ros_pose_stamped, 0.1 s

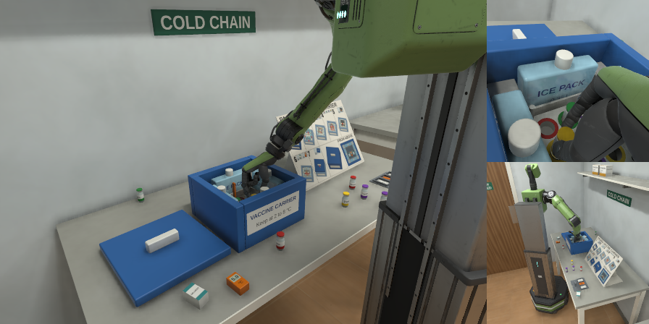R 213 -347 96, 10 32 -94, 95 -32 -1, 7, tips 16 31 124, 16 61 125, 7 44 63, -10 42 56. Base. Camera 359 452 548, -13 -91 -39, -99 16 -4
pose: {position: {x: 0.2130, y: -0.3473, z: 0.0955}, orientation: {x: -0.800, y: -0.575, z: -0.135, w: 0.101}}
gripper: {position: 0.0071}
thumb: {thumb_x: 0.0158, thumb_y: 0.0306, thumb_z: 0.1243}
index: {index_x: 0.0159, index_y: 0.0610, index_z: 0.1254}
middle: {middle_x: 0.0069, middle_y: 0.0444, middle_z: 0.0632}
ring: {ring_x: -0.0099, ring_y: 0.0425, ring_z: 0.0558}
base: {forward: 0.0000, left: 0.0000, turn_left: 0.000}

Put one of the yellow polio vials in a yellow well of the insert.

pose: {position: {x: 0.2134, y: -0.3477, z: 0.0854}, orientation: {x: -0.813, y: -0.557, z: -0.138, w: 0.098}}
gripper: {position: 0.0000}
thumb: {thumb_x: 0.0171, thumb_y: 0.0416, thumb_z: 0.1213}
index: {index_x: 0.0174, index_y: 0.0503, index_z: 0.1221}
ring: {ring_x: -0.0099, ring_y: 0.0425, ring_z: 0.0557}
